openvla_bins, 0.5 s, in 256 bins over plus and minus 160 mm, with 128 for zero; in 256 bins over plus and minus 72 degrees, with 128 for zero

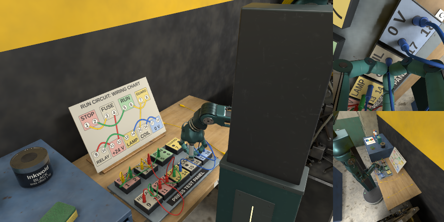R 109 189 1080, 4 87 49, 76 30 -58, 4, tips 0 -11 137, 9 5 135, -9 5 135. Base. Camera 757, -4 -87 -48

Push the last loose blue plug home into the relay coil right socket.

128 132 130 128 128 128 0 128 130 126 125 126 125 131 126 125 128 128 128
